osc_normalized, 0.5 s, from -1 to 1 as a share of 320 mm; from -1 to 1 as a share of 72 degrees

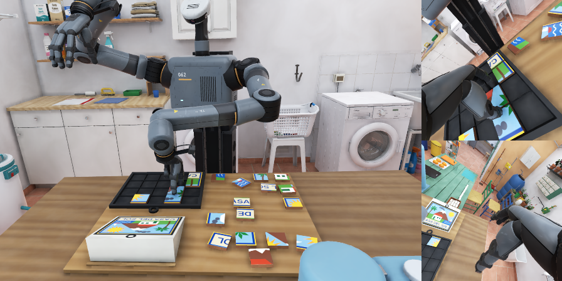R 562 -200 453, 0 0 -100, 100 0 0, 96, tips 17 -13 122, 29 106 123, 6 107 125, -18 107 121. L 496 41 39, 13 3 -99, 96 24 13, 49, tips 16 -13 124, 26 -78 124, 6 -78 125, -13 -42 57. Base. Camera 1251 410 497, -90 -29 -34, -29 96 -3

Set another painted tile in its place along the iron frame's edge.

[0.000, 0.000, 0.000, 0.000, 0.000, 0.000, -1.00, 0.000, 0.000, 0.000, 0.000, 0.000, 0.000, 0.000, 0.000, 0.000, 0.000, 0.000, 0.000, 0.027, 0.091, 0.083, -0.006, 0.010, 0.143, -0.19, 0.000, 0.006, 0.000, 0.000, -0.012, 0.000, 0.000, -0.012, 0.000, 0.000, 0.004, 0.024, 0.000, 0.000, 0.000]
